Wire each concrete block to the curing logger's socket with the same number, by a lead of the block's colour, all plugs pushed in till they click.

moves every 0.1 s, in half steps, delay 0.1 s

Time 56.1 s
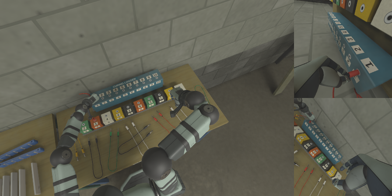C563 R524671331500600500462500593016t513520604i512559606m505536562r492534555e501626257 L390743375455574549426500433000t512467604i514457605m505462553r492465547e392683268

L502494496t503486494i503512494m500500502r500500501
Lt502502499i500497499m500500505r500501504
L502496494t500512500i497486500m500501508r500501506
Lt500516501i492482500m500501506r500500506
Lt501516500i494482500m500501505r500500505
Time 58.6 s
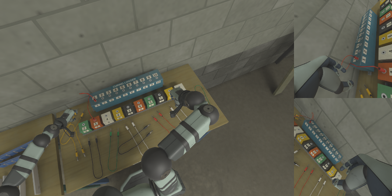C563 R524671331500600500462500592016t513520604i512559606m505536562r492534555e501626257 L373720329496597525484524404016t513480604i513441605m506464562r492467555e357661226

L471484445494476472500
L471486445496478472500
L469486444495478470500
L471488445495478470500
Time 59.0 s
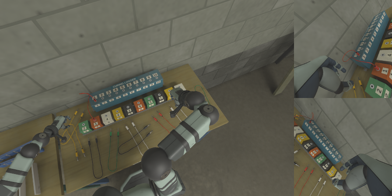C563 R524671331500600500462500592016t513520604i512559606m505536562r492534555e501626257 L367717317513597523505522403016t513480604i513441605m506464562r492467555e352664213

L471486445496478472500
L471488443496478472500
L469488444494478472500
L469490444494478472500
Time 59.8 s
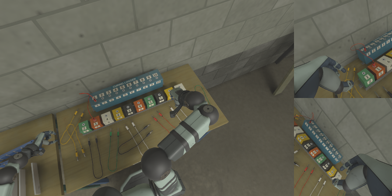C563 R524671331500600501462500592016t513520604i512559606m505536562r492534555e501626257 L356712295544586527544506410016t513480604i513441605m506464562r492467555e347675191

L487496473498484480500
L495496485496492488500
L500496496
hold
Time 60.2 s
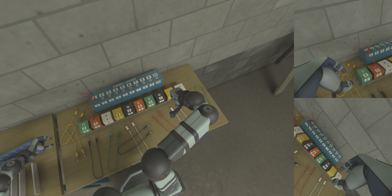C563 R524671331500600501462500593016t513520604i512559606m505536562r492534555e501626257 L354712292550582529550499414016t513480604i513441605m506464562r492467555e346678188

hold
hold
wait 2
L504498500
hold
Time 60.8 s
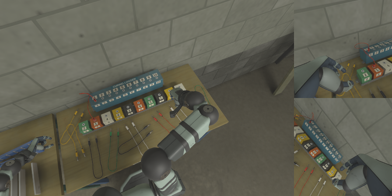C563 R524671331500600501462500593016t513520604i512559606m505536562r492534555e501626257 L354712292550582528550499413016t513480604i513441605m506464562r492467555e346678188

hold
hold
B500501496
B499503485
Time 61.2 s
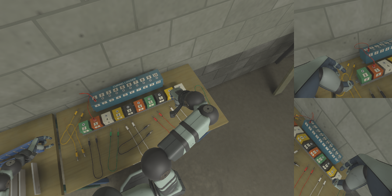C563 R524671331500600501462500593016t513520604i512559606m505536562r492534555e501626257 L354712293550582528550499413016t513480604i513441605m506464562r492467555e346678188

B499506469
B499509454
B499512442
L503500499 B498513433
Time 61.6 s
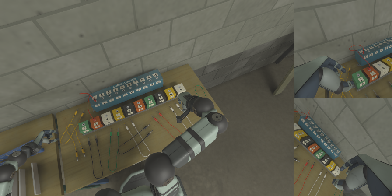C563 R536671322500600500474500597016t513520604i512559606m505536562r492534555e504626251 L363712305553582522539499408016t513480604i513441605m506464562r492467555e342678202

B498514428
B498514428
B498514434
B498512441
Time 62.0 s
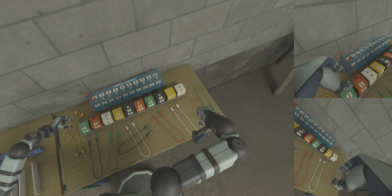C563 R554671303500600500494500600016t513520604i512559606m505536562r492534555e508626241 L381712322556582511519499402016t513480604i513441605m506464562r492467555e339678226

B499509452
B499506467
B499503484
hold
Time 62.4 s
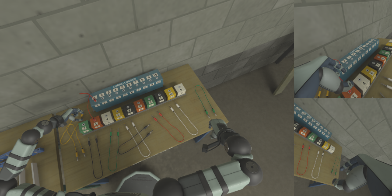C563 R561671293501600500505500600016t513520604i512559606m505536562r492534555e509626236 L391712330557582504509499400016t513480604i513441605m506464562r492467555e340678239

hold
hold
L501498498
hold
hold
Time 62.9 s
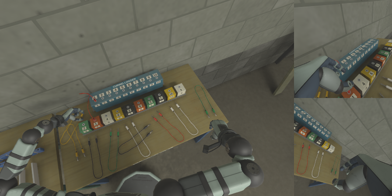C563 R561671293501600500505500600016t513520604i512559606m505536562r492534555e509626236 L391712330557582505509499400016t513480604i513441605m506464562r492467555e340678238

L487506488500512500500
L474516479499524497500
L462532471499532497500
L455544467499534497500
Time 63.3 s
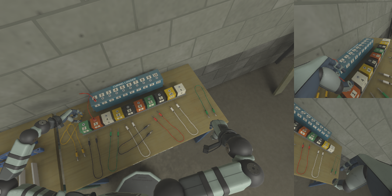C563 R561671293501600500505500600016t513520604i512559606m505536562r492534555e509626236 L386715326558581496495499400016t513480604i513441605m506464562r492467555e339681237

L454552464499536497500
L456556465499536497500
L459556468499536497500
L460554466499538497500
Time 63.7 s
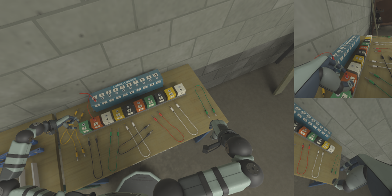C563 R561671293501600500505500600016t513520604i512559606m505536562r492534555e509626236 L375729318557579478466498406016t513480604i513441605m506464562r492467555e338685236

L460556466499538497500
L462558467499536497500
L463558470498536499500
L465558469498536499500
